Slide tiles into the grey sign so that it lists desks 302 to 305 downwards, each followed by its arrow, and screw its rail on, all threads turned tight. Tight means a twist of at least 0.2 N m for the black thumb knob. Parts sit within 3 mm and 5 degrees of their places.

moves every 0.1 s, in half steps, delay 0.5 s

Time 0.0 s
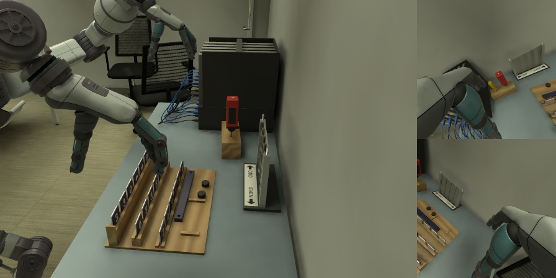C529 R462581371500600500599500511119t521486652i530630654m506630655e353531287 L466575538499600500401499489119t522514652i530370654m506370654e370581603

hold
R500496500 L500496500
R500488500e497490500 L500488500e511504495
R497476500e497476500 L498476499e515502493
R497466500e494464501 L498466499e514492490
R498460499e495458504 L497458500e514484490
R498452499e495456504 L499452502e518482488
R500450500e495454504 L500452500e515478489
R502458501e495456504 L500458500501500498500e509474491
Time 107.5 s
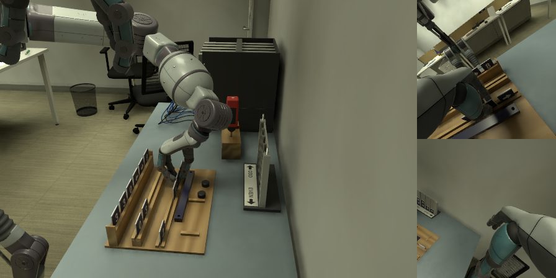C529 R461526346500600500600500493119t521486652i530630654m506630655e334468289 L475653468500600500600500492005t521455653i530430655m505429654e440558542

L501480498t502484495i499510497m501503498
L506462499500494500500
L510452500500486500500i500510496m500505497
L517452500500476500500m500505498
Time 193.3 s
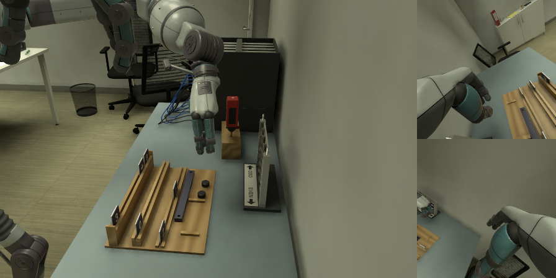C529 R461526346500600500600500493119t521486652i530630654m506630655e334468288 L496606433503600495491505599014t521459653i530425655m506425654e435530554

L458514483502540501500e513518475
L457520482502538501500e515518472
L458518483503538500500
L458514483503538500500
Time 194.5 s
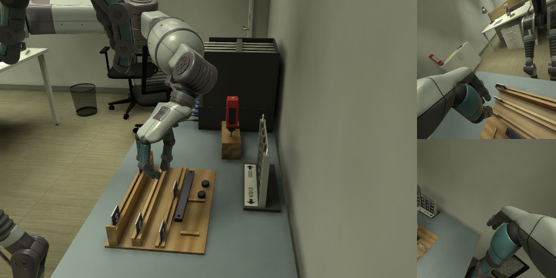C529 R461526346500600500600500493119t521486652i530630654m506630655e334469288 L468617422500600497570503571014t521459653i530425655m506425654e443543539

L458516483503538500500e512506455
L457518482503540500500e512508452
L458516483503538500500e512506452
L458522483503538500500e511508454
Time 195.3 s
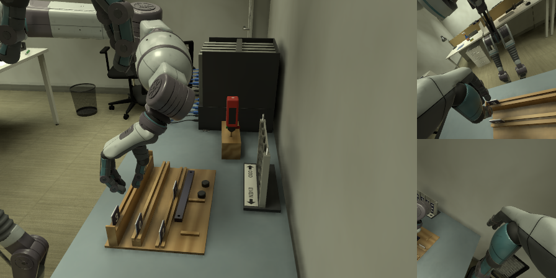C529 R461526346500600500600500493119t521486652i530630654m506630655e335468288 L449625414500600499598500517014t521459653i530425655m506425654e449547519

L495524497
L500514500
hold
hold
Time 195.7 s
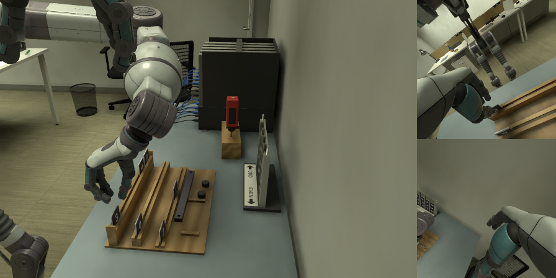C529 R461526346500600500600500493119t521486652i530630654m506630655e334468288 L442630412500600499600500496014t521459653i530425655m506425654e450548512

hold
L500506500
L500514500
L502526501
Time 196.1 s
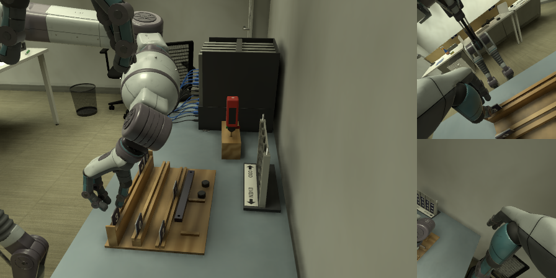C529 R461526346500600500600500493119t521486652i530630654m506630655e334468288 L441635411500600500600500492014t521459653i530425655m506425654e450552509

L502532501e500512497
L499532502
L500522500t500499500i500503500m500502500
L500512500t500496500i500506500m500505500
L500506500i500506500
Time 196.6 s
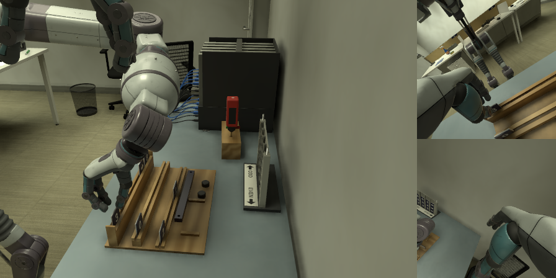C529 R461526346500600500600500493119t521486652i530630654m506630655e334468288 L441637411500600500600500492014t521459653i530425655m506425654e450554509

Lt500496500i500506499m500505500
Lt500496500i500506499m500505500
Li500505500m500505500
Lt500499500i500501500m500500499
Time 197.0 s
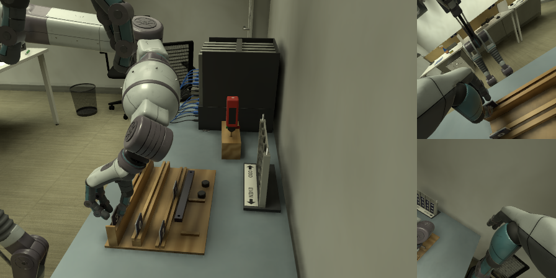C529 R461526346500600500600500493119t521486652i530630654m506630655e334469288 L441642411500600500600500492013t521459653i530426655m506426654e450556508

L500498500t501493498i500504498m500501499
L500492500t501487496i500507497m500502498
L502480501500498500500t502486495i500508496m500504498
L508464506500492500500t501486496i499509497m500505498
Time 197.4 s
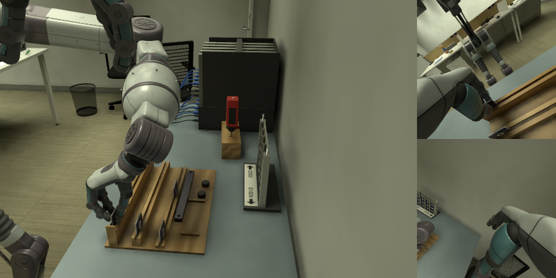C529 R461526346500600500600500493119t521486652i530630654m506630655e334469288 L441643411500600500600500492003t521455653i530433655m506432655e450556508

L516454511500486500500i499510496e500470527
L528456520500476500500
L536464528500468500500m500505498
L543470533498464499500
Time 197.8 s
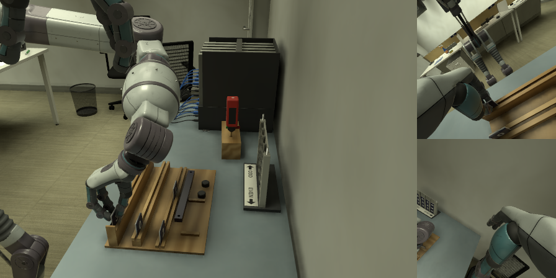C529 R461526346500600500600500493119t521486652i530630654m506630655e334469288 L441642411500600500600500492002t521454653i530433655m506432654e450556508

L545474534497462500500e486486561
L543478533497462500500e484486557
L543480533500462500500e484488555
L543480533500462500500e485490553
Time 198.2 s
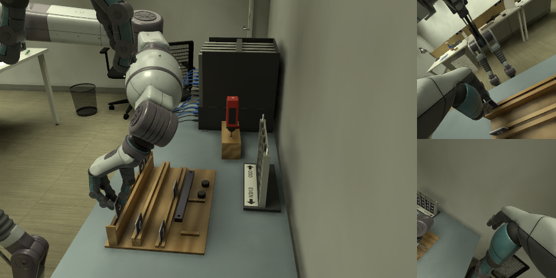C529 R461526346500600500600500493119t521486652i530630654m506630655e334469288 L445633414500600500600500506000t521453653i529433654m506432654e449550517

L543480530497462500500e483490552
L544478531497462500500e480488552
L545478534498462499500e480486549
L542482534498462499500e481490548
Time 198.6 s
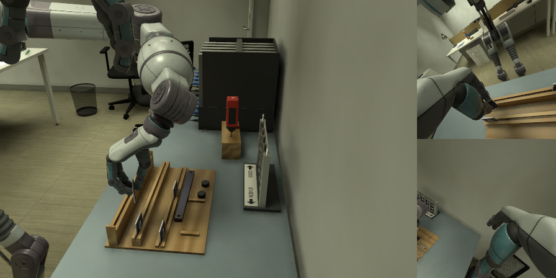C529 R461526346500600500600500494119t521486652i530630654m506630655e334468288 L454627421500600499594500533000t521453653i529433654m506432654e446547529

L541478532498464499500e481488545
L543478530498464499500e480486542
L544478531498462499500e478484541
L543480533500462500500e478486541
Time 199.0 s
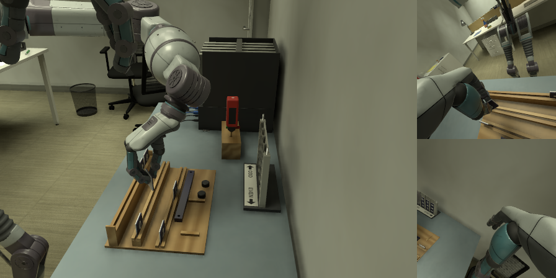C529 R461526346500600500600500494119t521486652i530630654m506630655e334468288 L464623428500600499581501559000t521453653i529433654m506432654e442545540

L543480533498462499500e478486538
L543482533498462499500e478486538
L544478531498462499500e479482534
L541480532498462499500e480484532
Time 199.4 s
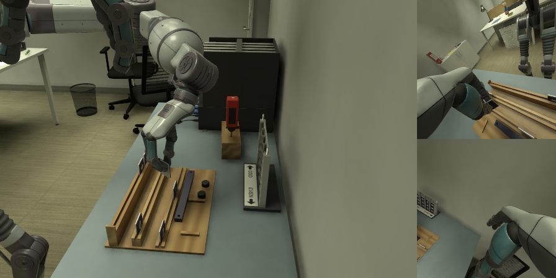C529 R461526346500600500600500494119t521486652i530630654m506630655e334469288 L473618435501600498562501579000t521453653i529433654m506432654e437542549

L544476531498462499500e480480532
L541480532500462500500e480482528
L543478533498462499500e482480526
L543476533498464499500e480476525
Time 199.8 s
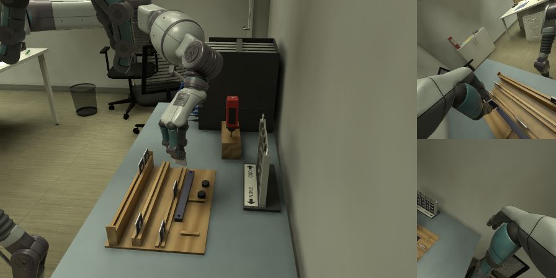C529 R461526346500600500600500493119t521486652i530630654m506630655e335468288 L482614442501600498537501593000t521453653i529433654m506432654e433539557

L540484533500464500500e481478523
L544476531498462499500e485472518
L541482532498462499500
L543482533498462499500
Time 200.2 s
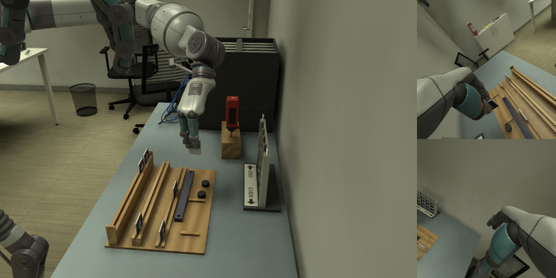C529 R461525346500600500600500493119t521486652i530630654m506630655e334468288 L492609449502600498509502600000t521453653i529433654m506432654e429534563

L543480530500462497500
L543486530501462498500
L543486530500462500500e493466503
L543488530498462499500e494468501
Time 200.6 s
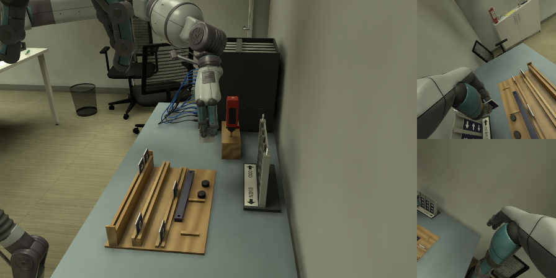C529 R461526346500600500600500493119t521486652i530630654m506630655e335469288 L501605456502600498481503598000t521453653i529433654m506432654e426530567

L544490531500464497500e496470499
L543492533501464498500e499470494
L543496533500462500500e500472493
L543496530498462499500
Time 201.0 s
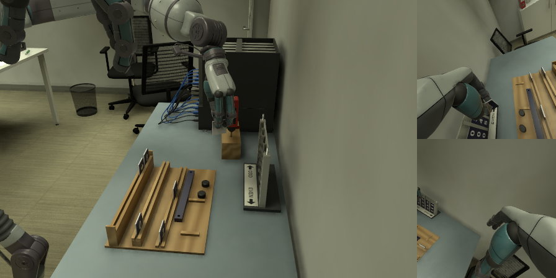C529 R461526346500600500600500493119t521486652i530630654m506630655e334469288 L509602462503600498457503590000t521453653i529433654m506432654e424526569

L543500530500462497500
L543500530501462498500
L541500532500462500500e508484486
L543500533500462500500e510484482
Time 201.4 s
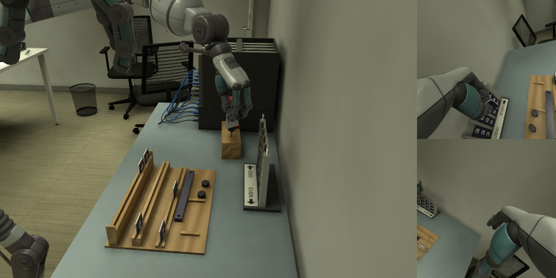C529 R461526346500600500600500493119t521486652i530630654m506630655e334469288 L518600469503600498434503575000t521453653i529433654m506432654e423519568

L544500531501462498500e511486481
L543504530501462498500e514496480
L541508529501464498500e515498479
L538514526500468500500e515500479
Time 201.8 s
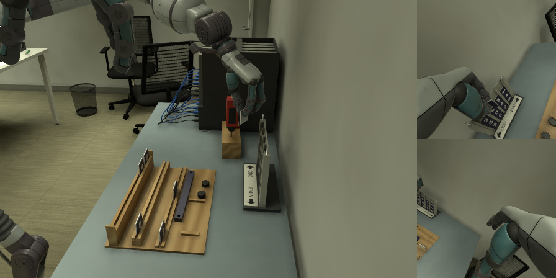C529 R461526346500600500600500493119t521486652i530630654m506630655e334468288 L529599476503600498414504550000t521453653i529433654m506432654e424514566

L531518522500472500500
L518526515503482500500
L508524506501492498500
L502518501
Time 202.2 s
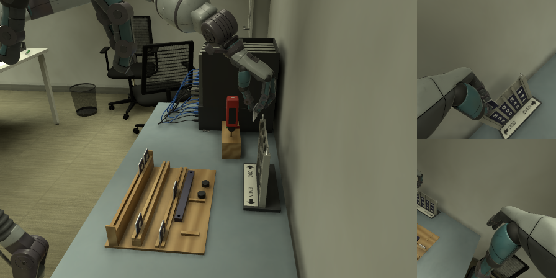C529 R461526346500600500600500493119t521486652i530630654m506630655e334469288 L538599483504600499403504524000t521453653i529433654m506432654e427513562

hold
hold
hold
L500502500
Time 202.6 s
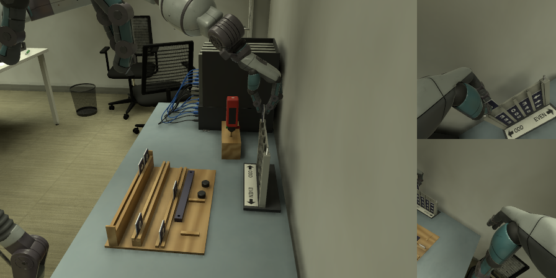C529 R461526346500600500600500493119t521486652i530630654m506630655e334469288 L544603487504600500400504508000t521453653i529433654m506432654e430515558

hold
hold
hold
L500504500502500501500
L503508500505500503500
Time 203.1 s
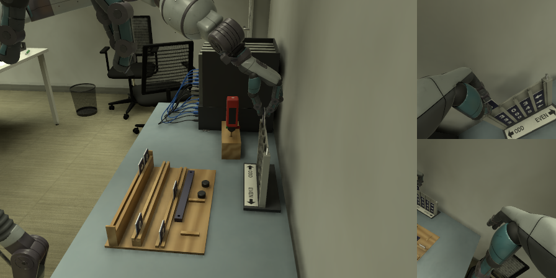C529 R461526346500600500600500493119t521486652i530630654m506630655e334469288 L544605487504600499400504507000t521453653i529433654m506432654e430515558

L503512500
L501512498
L500514500
L500514500
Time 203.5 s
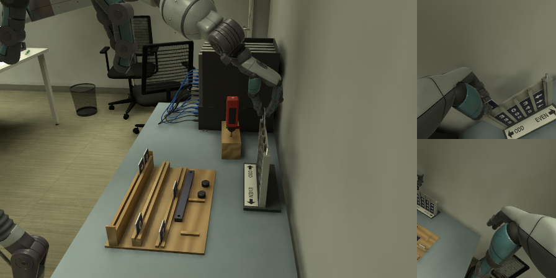C529 R461526346500600500600500493119t521486652i530630654m506630655e334469288 L544605487504600500400504507000t521453653i529433654m506432654e430515558

L500516500
L500516500
L500514500
L500510500e502500497
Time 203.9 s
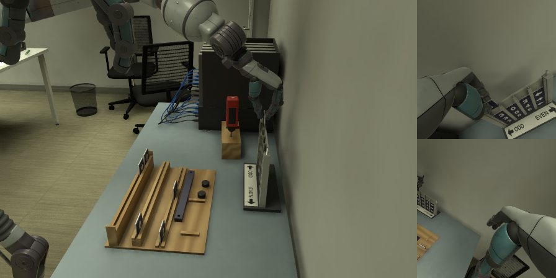C529 R461526346500600500600500493119t521486652i530630654m506630655e334469288 L544608487503600502400503507000t521453653i529433654m506432654e431516557

L500506500e503498495
Le501500498
hold
hold
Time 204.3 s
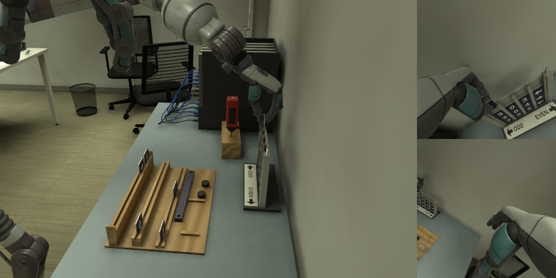C529 R461526346500600500600500493119t521486652i530630654m506630655e334469288 L544611487503600502400503507000t521453653i529433654m506432654e431518557

Lt501490497i500507498m500503499
Lt500497499i500502499m500501500
L500500500t500501500i500500499m500499500
Li500499500
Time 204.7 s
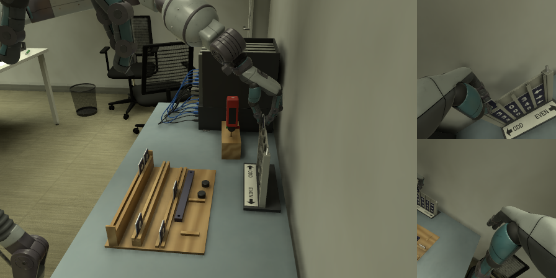C529 R461526346500600500600500493119t521486652i530630654m506630655e334469288 L544612487503600502400503507000t521453653i529433654m506432654e432518556

Lt500501500i500499500
Li500499500m500499500
Lt500503500i500497500m500497500
Lt500506500i500494500m500494500
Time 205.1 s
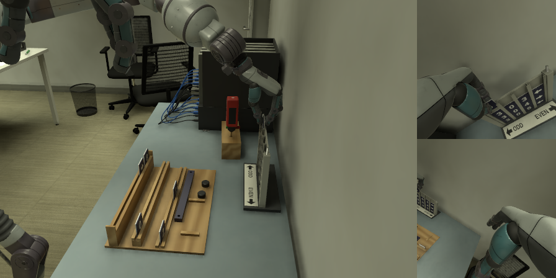C529 R461526346500600500600500493119t521486652i530630654m506630655e334469288 L544612487503600502400503507002t521454653i530432655m505432655e432518556

Lt500504500
hold
hold
Lt501499500
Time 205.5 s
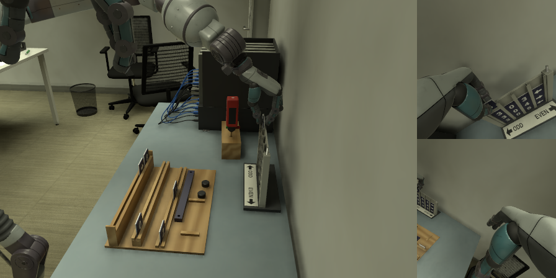C529 R461526346500600500600500493119t521486652i530630654m506630655e334469288 L544612487503600502400503507006t521456653i530431654m505430655e432518556

L500498500
L500490500
L498480499500502500500
L492470494500508500500
L485466487500516500500
L475472480500524500500e489484512
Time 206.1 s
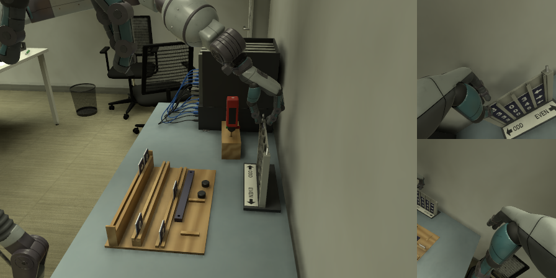C529 R461526346500600500600500493119t521486652i530630654m506630655e334469288 L544612487503600502400503507015t521460653i530425655m505425655e432518556

L468484473500532500500e487488515
L463492469499538502500e489498516
L461500468500538503500
L464498468500538500500
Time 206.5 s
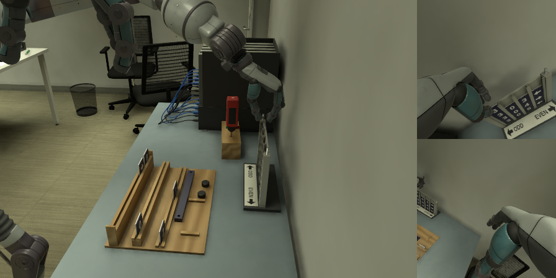C529 R461526346500600500600500493119t521486652i530630654m506630655e334469288 L543609487503600502401503510014t521459653i530425655m505425655e431517557

L463502469499538502500
L463500469499538502500
L461500468500538503500
L463500466500538503500e498516506
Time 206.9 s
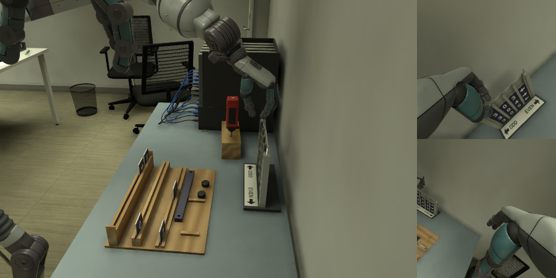C529 R460526346500600500600500493119t521486652i530630654m506630655e335469288 L537604481503600501405503532014t521459653i530425655m505425655e428515561

L464504468499538502500e502522504
L463506469499538502500e502526504
L463508469500538503500
L464504468500538500500
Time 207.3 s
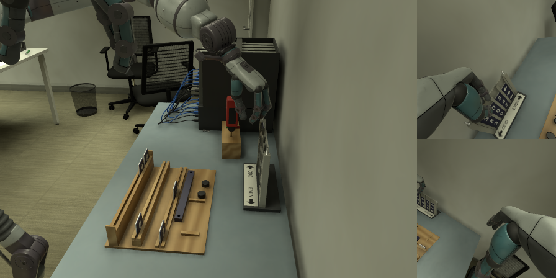C529 R461526346500600500600500493119t521486652i530630654m506630655e334468288 L528604473504600501420502560014t521459653i530425655m505425655e426518564

L461512468499538502500
L463514469500538503500
L464512468502538501500
L463514466500538500500e513524485
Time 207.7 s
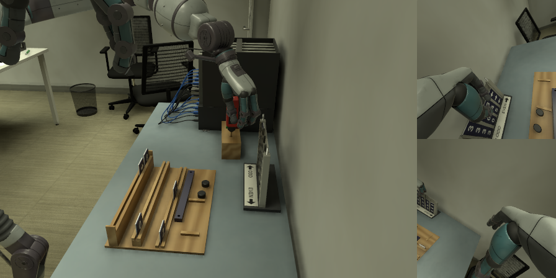C529 R461526346500600500600500493119t521486652i530630654m506630655e334469288 L520605466503600500440502580014t521459653i530425655m505425655e426523565

L463516466499538502500e515524482
L463518469500538503500e518526478
L463520469500538503500e515526479
L464516468502538501500
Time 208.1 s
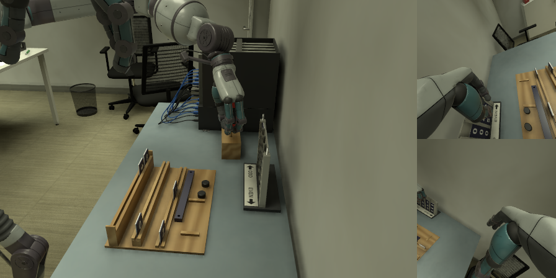C529 R461526346500600500600500493119t521486652i530630654m506630655e334469288 L512607459503600500465501594014t521459653i530425655m505425655e428530564

L464516468502538501500
L461520468502538501500
L463518466502538501500
L463516466500538503500e521514466
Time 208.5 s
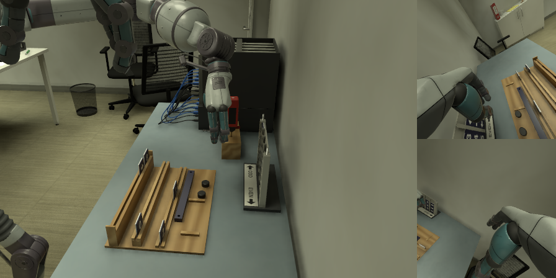C529 R461526346500600500600500493119t521486652i530630654m506630655e334469288 L504611452502600499493501600014t521459653i530425655m505425655e431535560

L463516466500538503500e521512463
L464518468502538501500e518514464
L464516468500538500500e519512462
L461520468502538501500
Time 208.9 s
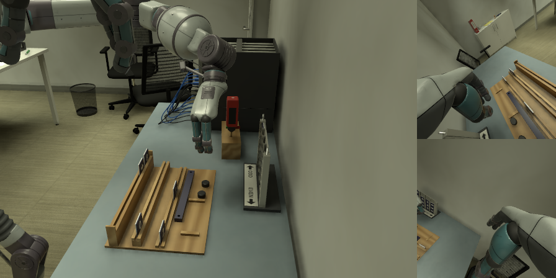C529 R461526346500600500600500493119t521486652i530630654m506630655e334468288 L496614445503600499522500598014t521459653i530425655m505425655e435540554

L464518468502538501500
L465514466502538501500
L461518468502536501500e518510454
L461516468502536501500e518506454
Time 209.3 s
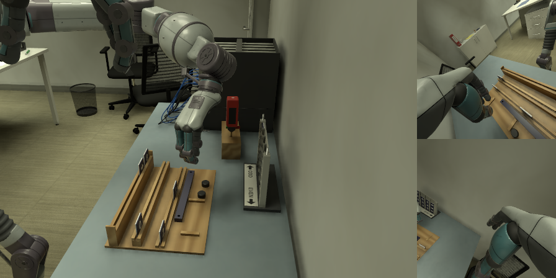C529 R461525346500600500600500493119t521486652i530630654m506630655e334468288 L488617438502600499549500587014t521459653i530425655m505425655e439542546

L463516466502538501500e517508451
L463520466502538501500e517512448
L463516466500538500500e516508450
L463516466500538500500e514508449
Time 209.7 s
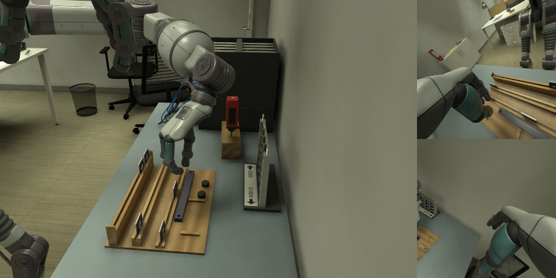C529 R461526346500600500600500493119t521486652i530630654m506630655e334469288 L481621432501600499569500573014t521459653i530425655m505425655e442545540

L461518468502538501500e514510446
L464516468502538501500e512508445
L461520468502538501500e512510445
L464522468502538501500e510510444
